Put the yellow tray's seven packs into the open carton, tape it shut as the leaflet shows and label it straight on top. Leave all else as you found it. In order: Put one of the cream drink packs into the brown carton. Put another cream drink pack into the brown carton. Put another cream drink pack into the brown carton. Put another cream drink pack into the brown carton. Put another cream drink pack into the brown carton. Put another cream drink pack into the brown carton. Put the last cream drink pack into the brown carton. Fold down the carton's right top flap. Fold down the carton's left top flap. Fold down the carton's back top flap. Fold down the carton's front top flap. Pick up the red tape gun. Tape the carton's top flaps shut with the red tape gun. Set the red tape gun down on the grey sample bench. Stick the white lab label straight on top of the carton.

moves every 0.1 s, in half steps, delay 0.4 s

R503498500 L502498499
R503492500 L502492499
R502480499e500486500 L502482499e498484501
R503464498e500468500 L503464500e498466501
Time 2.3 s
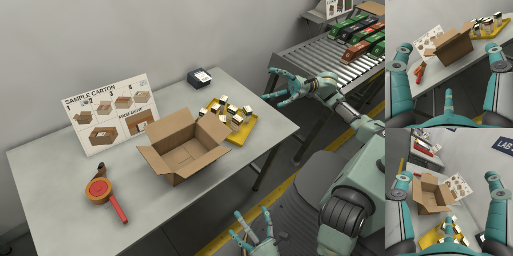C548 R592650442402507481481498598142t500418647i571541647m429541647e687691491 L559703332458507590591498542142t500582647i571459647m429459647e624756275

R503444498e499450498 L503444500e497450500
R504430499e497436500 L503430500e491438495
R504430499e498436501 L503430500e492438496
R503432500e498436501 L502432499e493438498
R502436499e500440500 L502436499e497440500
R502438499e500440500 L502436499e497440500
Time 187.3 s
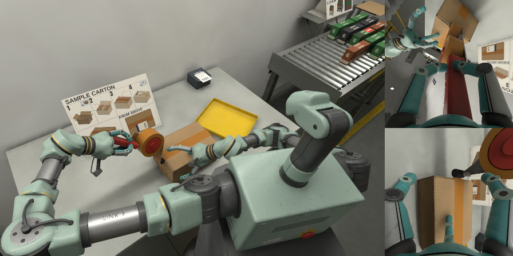C548 R503713399427565520488459591134t500425647i565538647m435538647e606694420 L452680387565557550431572507014t500517643i505493644m483491646e432634291

Lt498483491m525525476
L496512495509502495500t498483491i498503498
Lt498483491
L502498499t498483492m526525476
Lt498483492i498503499
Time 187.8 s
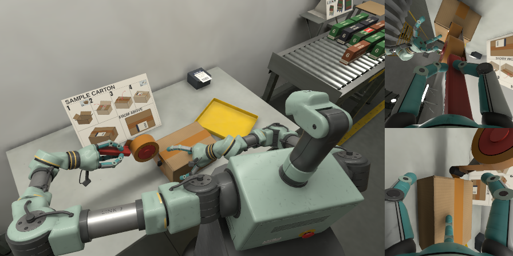C548 R503713399427565520488459590134t500425647i565538647m435538647e606693420 L445689384575543550439575527014t500517643i506493644m483491646e430638296

Lt498483492
Lt498483492
Lt498482491
L506494501t498482491
Rm482486495 L507494502502500496500t498482491m526524475
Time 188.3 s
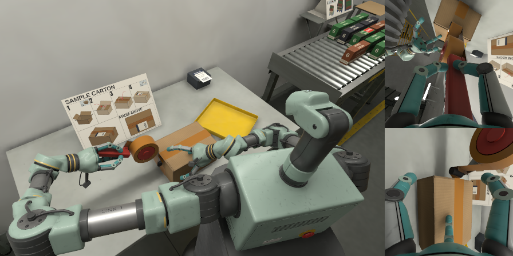C548 R503713399427565520488459590134t500425647i565538647m435538647e606694420 L445690384576542550440574529014t500518644i506494644m484491646e430639296

Rm482486494 Lt498483491
Lt498483491i498503498
Lt498483491
Lt498483492
L503496498t498483492
Lt498483492i498504499
Rm482486496 L500502497505502494500t498483492
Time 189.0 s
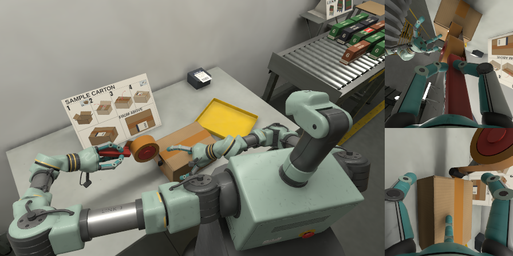C548 R503713399427565520488459590134t500425647i565538647m435538646e606694420 L445690385576542550440575529014t500518643i506494644m484491646e430639296

L498506497507502487500t498483492
L500508500511502481500t498483492
L505506504511502479500t498483492i497503498
L508504504509500483500t498483492
Lt498482492m527524475
Lt498482491i498503498
Lt498482491
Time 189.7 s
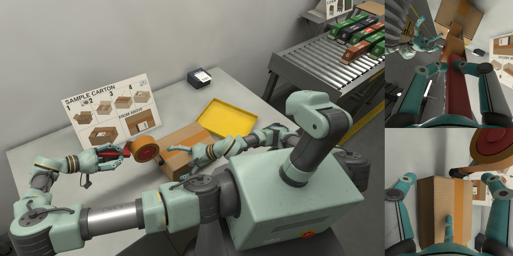C548 R503713399427565520488459590134t500425647i565538647m435538646e606694420 L445691384579536550445577531014t500518644i506494644m484491646e429640298

Lt498482491
Lt498481492
Rm482485496 Lt498481492m526523475
L510504503508502491500t498481492
L507516502507502489500t498481492
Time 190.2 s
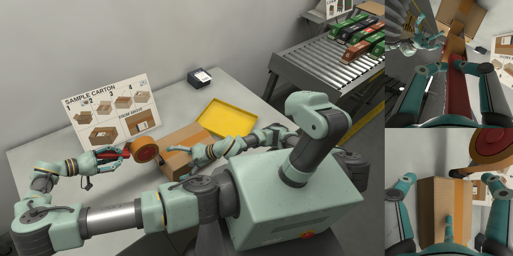C548 R503713398427565520488459590135t500425647i565538647m434538646e606693420 L445692384579533551447579532014t500519644i506495644m484492646e429641299

Rm482485495 L506528501509502488500t498481492
L504534499507500487500t498481492
L504536499509500485500t498481492
L506536498509500485500t498481492
Rm482486494 L506536498t498481492
L506536498510502487500t498481491
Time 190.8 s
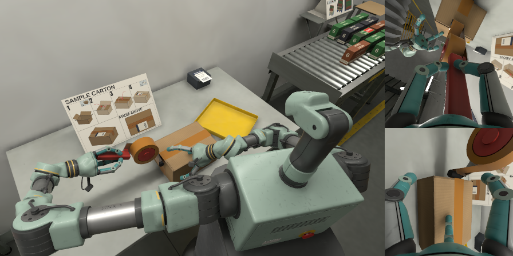C548 R503713398427565520488459590134t500425647i565538647m435538647e606693420 L444695384580531551448579533014t500520644i507495644m484493646e428642301

L506536498t498481491
L507532499509502488500t498481491m527522474
L512512503502500499500t498481492
L519490505495500509500t498481492
L531466511487502523500t498481492i498503499
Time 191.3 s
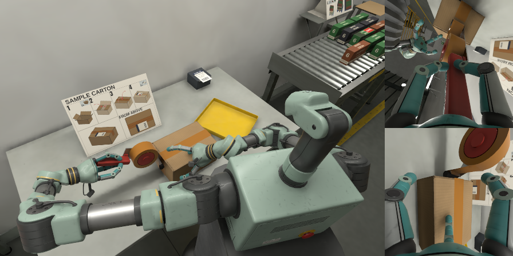C548 R503713399427565520488459590135t500425647i565538647m435538647e606693420 L443703383581527552451580535014t500520644i507495644m484493646e428646305

L538450516483502531500t498481491
L545438519481500537500t498481491i497503498
R505512496 L544430521481500540500t498481492
R508496497 L519428505484498535500t498481492
R509474498 L486430485488498527500t498481491i496502498e511474466
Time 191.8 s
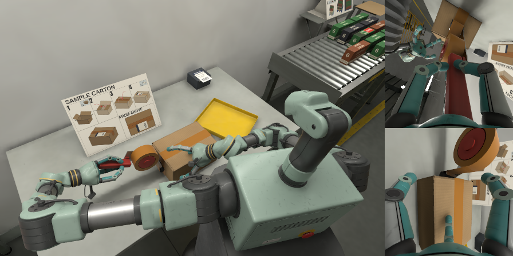C548 R503713399427565520488459590134t500425647i565538647m435538646e606693420 L445705383579534550446578532014t500519644i507496644m485492646e428643302

R514440499 L451438462t498481491m525524474e511480469
R517412499m485489495 L428444447t498481491e511486471
R516404501 L417450438501500502500t498481491m524525475
R513412500m510507503 L414452435t498481491
R509440498m514511505 L426458444t498481491
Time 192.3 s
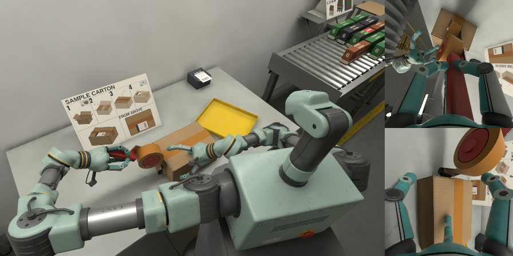C548 R504711399427566518488461591136t500425647i565538647m428531646e606691421 L449694385568558545429567523014t500519644i508496644m486491645e431636294

Rm514510505 L440466455t498481491
Rm508506502 L462478471t498481491
Rm505505501 Lt498481491
Lt498481491i496501498
L502494496t498481491
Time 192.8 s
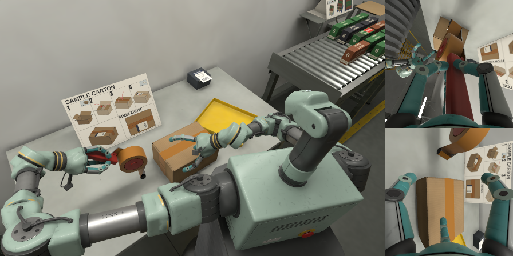C548 R506697399427566517489464592137t500425647i565538647m428531645e604681426 L433685374567560545427565522014t500519644i508496644m486491645e432634290

Lt498481491
Lt498481491
Lt498481491
Lt498481491
R506494505t500507500i494496500m506497500 Lt498481491
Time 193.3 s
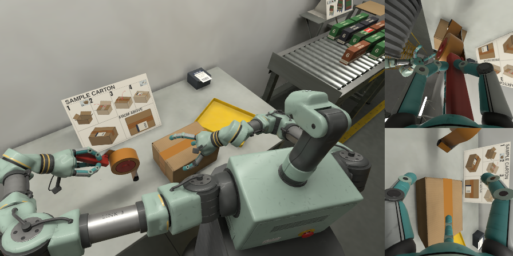C548 R506696399427566517489464592135t500425647i565538647m434538647e604681427 L429684372567560544427565522014t500519644i508496644m486491645e432633290

R513488517t500511500i490494500m510494500 Lt498481491
R522478538t500510500i490494500m510494500 Lt498481491
R535466561t500507500i490494500m509495500 Lt498481491i495501498
R546456586t500505500i490494500m510494500 Lt498481491m523525476
R555448604501502502500t500504500i490494500m510494500 Lt498481491
R562440616500504503500t500506500i490494500m510495500 Lt498481490
R570438620497506502500t500507500i490494500m510494500 Lt498481490
R577436620494510502500t500509500i490494500m510494500 Lt498481490
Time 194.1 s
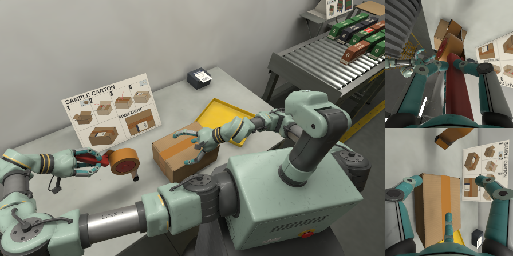C548 R509693405427566517489464592108t500437647i553530647m446531647e611677429 L429684372567560544427565522014t500519644i508495644m486491645e432633290

R583438618488516501500t500509500i490494500m510494500 Lt498481491
R589438611484524502500t500509500i489494500m510494500 Lt498481491
R595442603478530502500t500509500i489494500m511494500 Lt498481491
R599446595476536501500t500512500i489494500m511494500 Lt498481491
R603450587476538501500t500512500i495497500m506496500 Lt498481491
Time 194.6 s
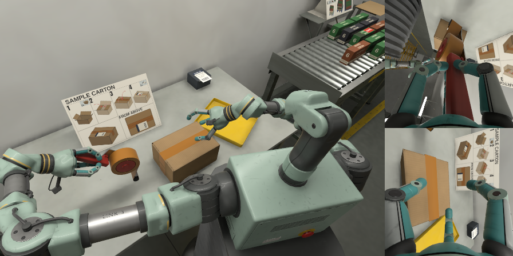C548 R521683427427566518492465593079t500447647i538522647m461522647e630667433 L429684372567560544427565522014t500519644i508495644m486491645e432633290

R606454578474540502500t500513500i495497500m505497500 Lt498481491
R607456569474540502500t500513500m504498500 Lt498481491
R609460560475540504500t500506498i491495497m509495497 Lt498481490
R615464550475540504500t500503500i499500500m502499500 Lt498481490
R619470539475540504500t500502500e584476468 Lt498481490
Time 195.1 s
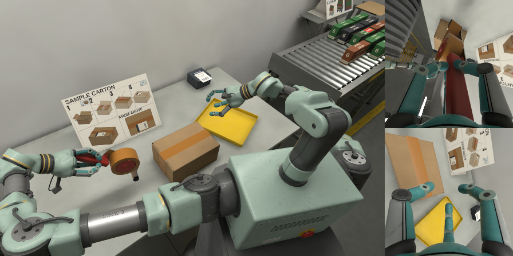C548 R539673447431568523512479597048t500463647i525514647m474515647e647657432 L429684372567560544427565522014t500519644i508495644m486491645e432633290

R624474530475540504500i503502501 Lt498481491
R629480519476540506500 Lt498481491
R635482507476540506500 Lt498481491
R640488495478542507500 Lt498481491
R645492484478542507500 Lt498481490
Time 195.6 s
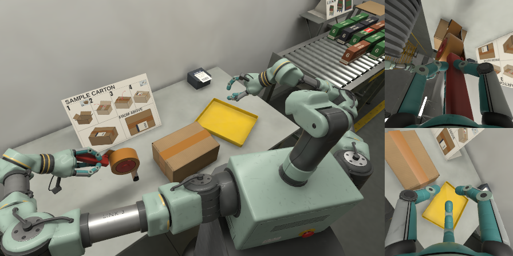C548 R560666458436571529538496593035t500473647i521513647m479512647e664651427 L429684372567560544427565522014t500519644i508495644m486491645e432634290

R649498473478542507500 Lt498481490i495501498
R650502465479540509500 Lt498481490
R651504456481540507500 Lt498481491
R650508452482538509500 Lt498481491
R648510446483538508500 Lt498481491
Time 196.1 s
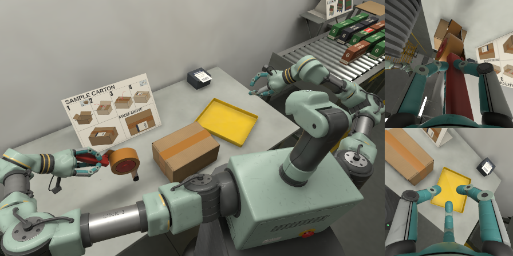C548 R586664459442573535561511579036t500474647i522513647m478513647e684647414 L429684372567560544427565522014t500519644i508495644m486491645e432634290

R646512443483536508500 Lt498481491
R640512442483536508500 Lt498481490
R630512445483532508500 Lt498481490
R610510453486528505500 Lt498481490
R586506464491520505500 Lt498481491
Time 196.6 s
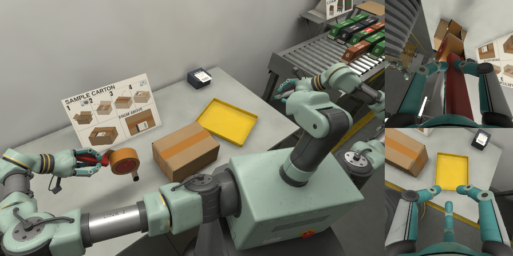C548 R614666451447574541578523558036t500474647i522513647m478513647e703645389 L429684372567560544427565522014t500519644i508495644m486491645e432634290

R559504475492514503500 Lt498481491
R535502486 Lt498481491
Lt498481490
Lt498481490
Lt498481490
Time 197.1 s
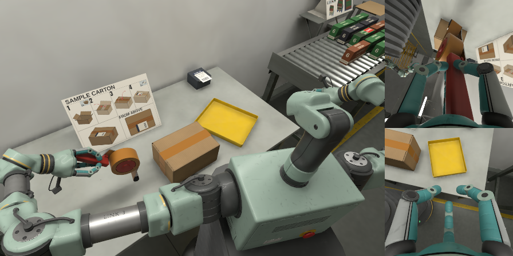C548 R636668442452576544586531540036t500474647i522513647m478513647e712641367 L429684371567560544427565522014t500519644i508495644m486491645e432634291

Lt498481490
Lt498481491
Lt498481491 B500498502
Lt498481490 B499493511
Lt498481490 B499485524
Lt498481490 B498476538
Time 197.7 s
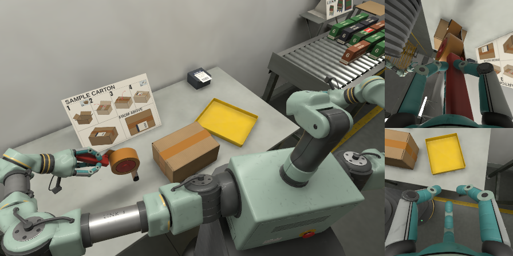C548 R638668441453577544587532538036t500474647i522513647m478513647e713640365 L429684372567560544427565522014t500519644i508495644m486491645e432634291

Lt498481491 B498467550
Lt498481491 B497460561
Lt498481491 B498455570
Lt498481490 B498451576
Lt498481490 B498449579
